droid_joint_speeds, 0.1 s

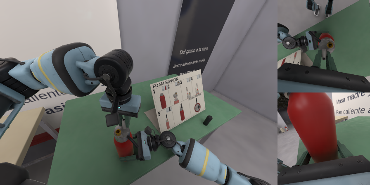R joints 69 20 -72 95 -62 42 -76, 368 129 55, -29 94 -19, 96 30 1, 76. L joints 127 34 -82 121 -75 98 -92, 386 111 234, 1 0 -100, 2 100 0, 16. Torso joints 405. Base. Head 12 37. Camera 199 18 524, 78 17 -60, 21 -98 0

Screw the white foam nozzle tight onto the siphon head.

[-0.01, -0.01, 0.00, -0.02, 0.00, 0.01, -0.01, 0.42, -0.19, -0.02, 0.19, 0.00, -0.08, 0.14, -2.03, 0.91, 0.003, 0.000, 0.000, 0.00, 0.00, 0.00]
